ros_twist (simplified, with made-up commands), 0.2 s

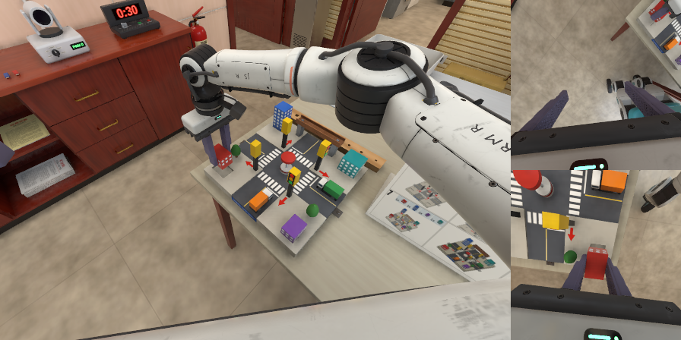R 548 39 887, 0 -1 -100, -61 79 0, 39. L 341 334 1163, 0 0 -100, 0 -100 0, 128. Base. Camera 144 -9 1344, 60 -8 -80, -13 -99 0

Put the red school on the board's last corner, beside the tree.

right_twist: {linear: {x: -0.005, y: 0.004, z: -0.094}, angular: {x: 0.03, y: 0.02, z: -0.01}}
right_gripper: {position: 0.036}
left_twist: {linear: {x: 0.000, y: 0.000, z: 0.000}, angular: {x: 0.00, y: 0.00, z: 0.00}}
left_gripper: {position: 0.128}
cmd_vel: {linear: {x: 0.000, y: 0.000}, angular: {z: 0.00}}
